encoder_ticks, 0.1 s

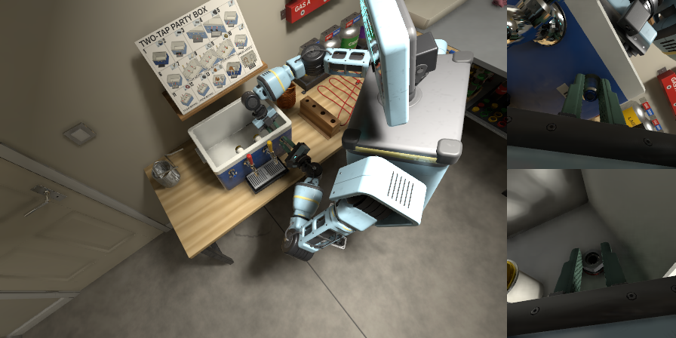R joints 96 10 -99 64 115 -97 -91, 441 -47 160, -53 2 -85, -50 -81 29, 26. L joints 41 32 -84 121 -57 -54 -49, 389 -10 164, 86 -52 0, -38 -62 68, 20. Torso joints 497. Base. Camera 122 549 1079, 33 -36 -87, -89 -42 -16
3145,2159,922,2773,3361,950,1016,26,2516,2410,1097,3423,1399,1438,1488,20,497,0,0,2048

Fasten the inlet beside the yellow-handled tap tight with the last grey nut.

3146,2162,923,2781,3363,955,1026,0,2581,2411,1027,3422,1416,1392,1226,0,496,0,0,2048
